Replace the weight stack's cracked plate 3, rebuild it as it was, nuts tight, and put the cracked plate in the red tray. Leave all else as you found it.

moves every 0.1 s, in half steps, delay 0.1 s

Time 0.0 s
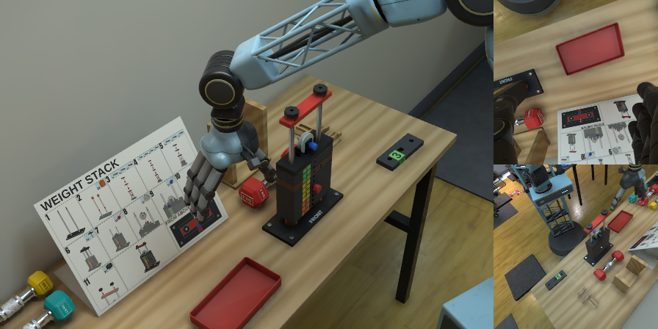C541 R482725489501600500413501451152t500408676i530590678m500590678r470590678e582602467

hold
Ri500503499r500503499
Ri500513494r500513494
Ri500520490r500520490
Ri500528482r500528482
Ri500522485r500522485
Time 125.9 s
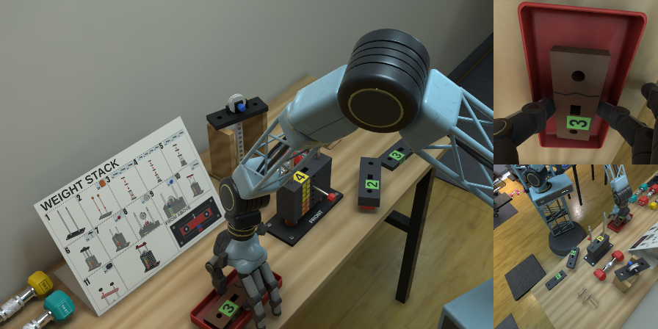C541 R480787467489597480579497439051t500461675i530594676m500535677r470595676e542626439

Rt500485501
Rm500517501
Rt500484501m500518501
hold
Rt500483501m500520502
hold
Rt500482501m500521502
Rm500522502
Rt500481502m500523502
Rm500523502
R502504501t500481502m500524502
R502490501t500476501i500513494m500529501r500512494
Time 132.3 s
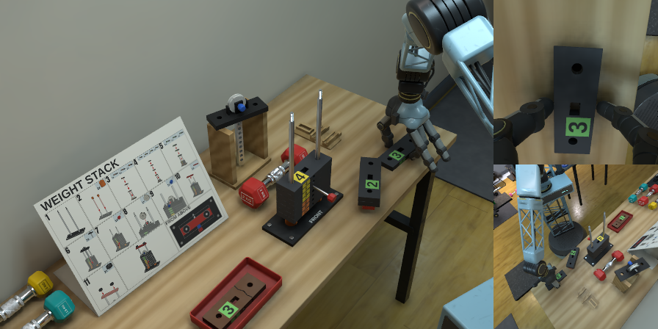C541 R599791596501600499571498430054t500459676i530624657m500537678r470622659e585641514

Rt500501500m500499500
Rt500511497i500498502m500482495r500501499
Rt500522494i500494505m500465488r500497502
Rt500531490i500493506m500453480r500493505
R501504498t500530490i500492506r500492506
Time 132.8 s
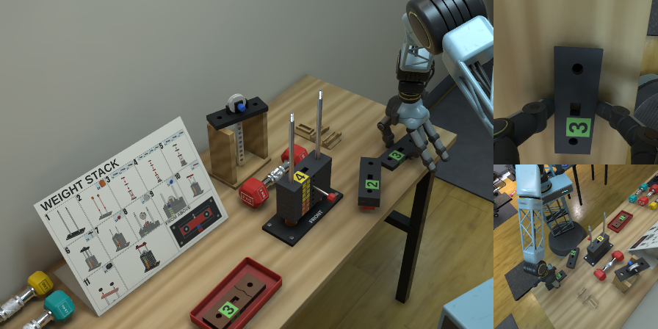C541 R599791596501600499571499430049t500462675i530620661m500534678r470616664e585641514

R501504496498504499500t500531489i500492506m500454480r500495504
R503504492498506499500t500531490i500492506r500498501
R506504484498510499500i500492505r500499500
R507504478498514499500i500492505
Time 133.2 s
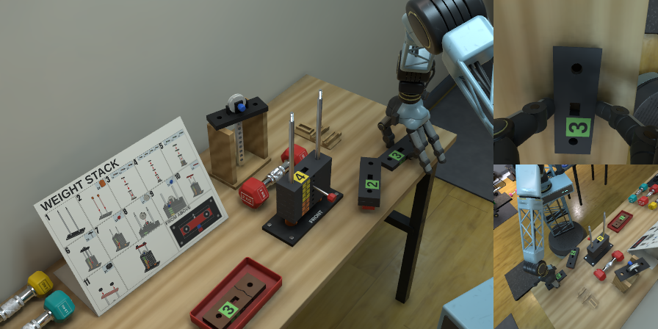C541 R600791595501600499568499427049t500462675i530611668m500534677r470608670e585641513

R507504471498520499500i500492505r500495503
R509504465498524499500i500492505r500493504
R514504458498528499500i500492504r500493504
R515504457498530499500
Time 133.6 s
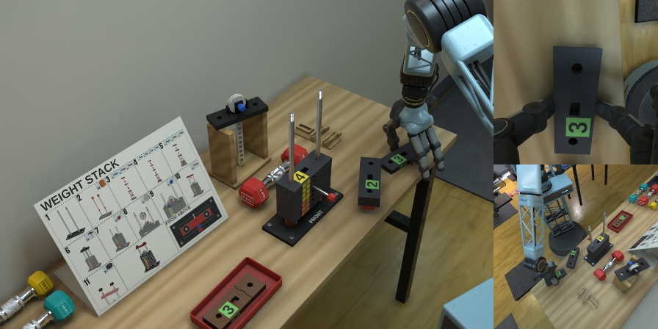C541 R601791590501600499557499418049t500462675i530602673m500534677r470603673e584639511

R513504456497532501500m500455481r500496502
R513504456497532501500i500496501r500496502
R514504458498530499500
R511504462498526499500
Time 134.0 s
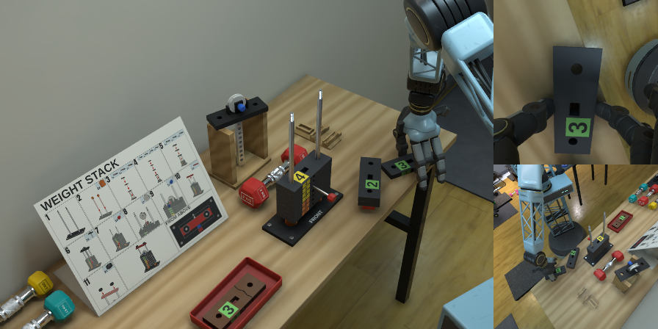C541 R604791581500600499537499407049t500461675i530596675m500534677r470599675e582635508

R508504467498522499500
R508504474497518501500
R506504480497512501500
R505504486498508499500
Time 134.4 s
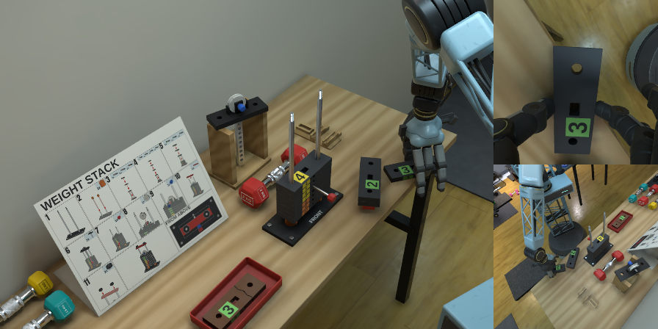C541 R605791576500600499522499402049t500461675i530594676m500534677r470598675e581633505

R504504491
hold
hold
Rt500524493m500465487r500499500
Rt500508498m500487497
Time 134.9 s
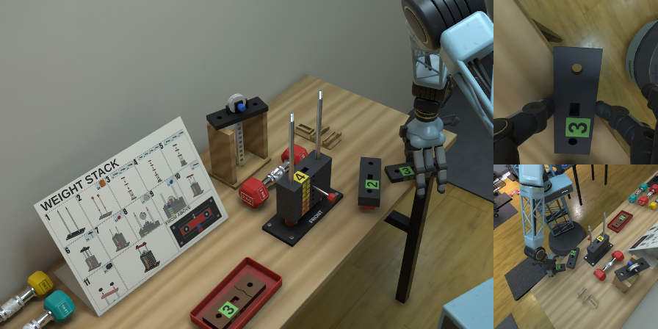C541 R606791575500600499520499402050t500461675i530594676m500534678r470596676e580633505

Rt500499500m500500501r500501500
Rm500501500r500501500
hold
Rt500499500m500501499
Rt500497500i500502499m500503500r500501499
Rt500494500i500511495m500507500r500510494
Rt500493500i500516491r500516491
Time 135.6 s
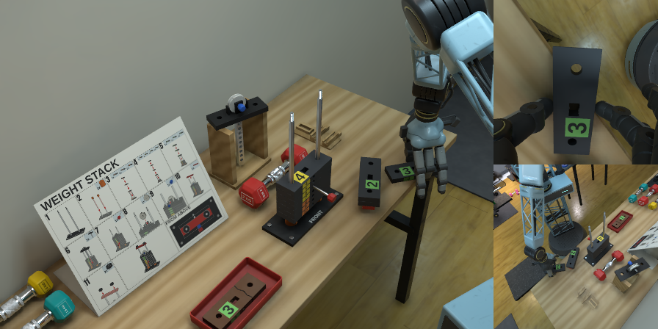C541 R606791574501600499520499402055t500458675i530595675m500537678r470598675e580633505

Rt500493501i500521488r500516490
Rt500494501i500519487r500514490
Ri500514490r500506495
R500502500498500503500t500495501i500508494r500507494
